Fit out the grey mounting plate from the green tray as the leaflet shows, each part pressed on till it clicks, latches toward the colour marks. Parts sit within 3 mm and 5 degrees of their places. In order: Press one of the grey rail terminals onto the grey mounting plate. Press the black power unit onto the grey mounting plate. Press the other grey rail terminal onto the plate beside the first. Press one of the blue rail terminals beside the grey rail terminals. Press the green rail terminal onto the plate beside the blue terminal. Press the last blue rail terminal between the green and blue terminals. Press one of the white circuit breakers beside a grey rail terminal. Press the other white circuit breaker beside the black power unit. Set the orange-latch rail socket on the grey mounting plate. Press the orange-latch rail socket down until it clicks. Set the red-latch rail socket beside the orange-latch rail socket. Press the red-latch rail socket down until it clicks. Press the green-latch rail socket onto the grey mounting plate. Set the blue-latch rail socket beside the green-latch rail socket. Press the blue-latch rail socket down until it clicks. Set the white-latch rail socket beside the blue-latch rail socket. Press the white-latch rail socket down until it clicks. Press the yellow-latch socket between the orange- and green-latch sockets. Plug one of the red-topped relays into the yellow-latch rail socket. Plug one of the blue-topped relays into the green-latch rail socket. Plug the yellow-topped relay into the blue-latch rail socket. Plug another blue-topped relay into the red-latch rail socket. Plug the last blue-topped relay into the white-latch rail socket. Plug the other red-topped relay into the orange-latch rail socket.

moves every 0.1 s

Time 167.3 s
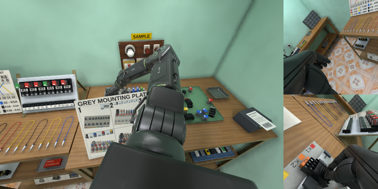C542 R455636383499600501401500487000t511535605i515543605m506537554r492535548l482535543e528549355 L376559195500600500597500474081t513510603i518411604m503410605r489410602l476412586e438521124 E425543

Rt502507498m500500503r500500502l501499502
Rr500499503l501499503
Rt501504499i500497499m500499503r500499503
Rt501503498m500499503r500499503l500499503
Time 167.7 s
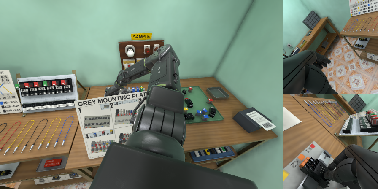C542 R455636383499600501401500487000t511535605i514543606m506537557r492534551l482534546e528549355 L376559195500600500597500474081t513510603i518411604m503410605r489410602l476412586e438522124 E425543

Ri500498499m500500503
Rr500500502
Rt501506498i501496498
Rm500500499r500500499l500501499
Rt501504499i500499499m500500499r500500499
Rt501503499i501500500m499500500r499500500l501500500
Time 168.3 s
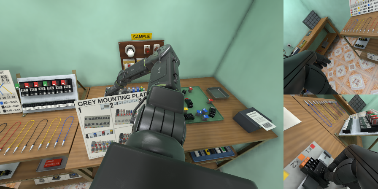C542 R455636383499600501401500487000t511534604i515542605m505537559r492534553l482533548e528549355 L376559195500600500597500474081t513510603i518411604m503410605r489410602l476412586e439522124 E425543

Rm500500501r500500501
Rm500500502l500499501
Rm500500501r500500501l500500501
hold
Ri500499499
Rm500500499r500500499l500500499
hold
Ri500500499
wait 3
Rt501502499
hold
hold
Rt500503498
Rt500504498m500500499r500500499
R501500499i501499499l500500499
R501495498499500500500t500499500i500504501l501500500
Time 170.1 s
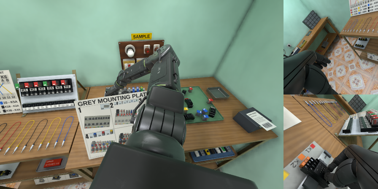C542 R455636383499600501401499487000t511534603i516542605m505537559r492534552l482533547e528549354 L376559195500600500597500474081t513510603i518411604m503410605r489410602l476412586e439521124 E425543

R502489498t500486501i498517502m500500502r500500502l501500501
R505479499500497499500t501477500i499529502m500500504l500500501
R511470499502493499500t501478500i498525500l500500501
R522467498505486498500t501487500r500500502l500500502
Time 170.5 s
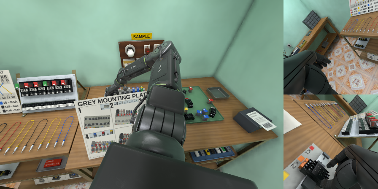C542 R456631382500600501401500485023t512515604i515564609m505537562r492534554l482533548e529545354 L376559195500600500597500474081t513510603i518411604m503410605r489410602l476412586e439521124 E425543

R534469498508478496500
R544475497510471496500t500499500i499502498
R551482497511466496500t500501500i499500499
R555487498511464497500i499499500
